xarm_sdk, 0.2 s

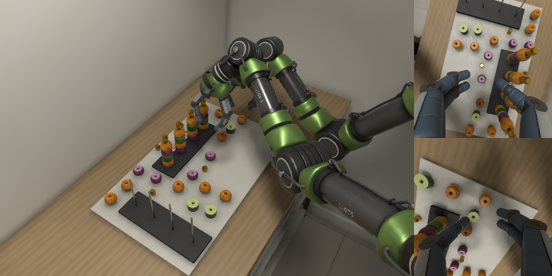R 595 -387 115, 0 0 -100, -94 -35 0, 47, tips 0 -32 145, 12 32 147, -12 32 147. L 621 -174 195, 0 34 -94, 100 0 0, 46, tips 0 32 145, 12 -31 146, -12 -31 146. Base. Camera 300 519 900, 30 -63 -71, -90 -43 0
right.set_servo_cartesian([595.2, -387.2, 114.7, 179.9, 0.0, -69.7])
right.set_gripper_position(317)
right.move_thumb(0.0, -32.2, 145.3)
right.move_index(11.5, 31.9, 146.5)
right.move_middle(-11.5, 31.9, 146.5)
left.set_servo_cartesian([621.2, -174.0, 195.2, 179.9, -19.9, 90.1])
left.set_gripper_position(307)
left.move_thumb(0.0, 32.0, 145.2)
left.move_index(11.5, -30.6, 146.4)
left.move_middle(-11.5, -30.6, 146.4)
base.move(0.0, 0.0, 0.0)

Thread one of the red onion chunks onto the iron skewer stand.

right.set_servo_cartesian([595.9, -387.4, 99.6, 180.0, -0.1, -69.7])
right.set_gripper_position(314)
right.move_index(11.5, 31.5, 146.5)
right.move_middle(-11.5, 31.5, 146.5)
left.set_servo_cartesian([620.7, -173.9, 180.2, 179.9, -19.9, 90.1])
left.set_gripper_position(309)
left.move_thumb(0.0, 32.3, 145.2)
left.move_index(11.5, -30.8, 146.3)
left.move_middle(-11.5, -30.8, 146.3)
base.move(0.1, 0.1, 0.0)
